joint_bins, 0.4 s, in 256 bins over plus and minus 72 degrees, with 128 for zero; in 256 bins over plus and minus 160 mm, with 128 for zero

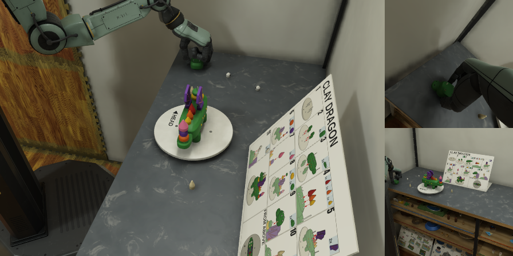R joints -5 7 96 -19 -70 32, 624 3 25, 0 0 -100, 90 -43 0, 24, tips 20 26 148, 20 85 150, 8 52 88, -13 49 78. Torso joints 704. Base. Camera 251 -992 715, 24 68 -69, 94 -34 -1

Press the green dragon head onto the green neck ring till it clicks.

128 128 128 128 128 128 17 129 139 123 130 118 123 128 128 125 128 128 125 128 128 128 128
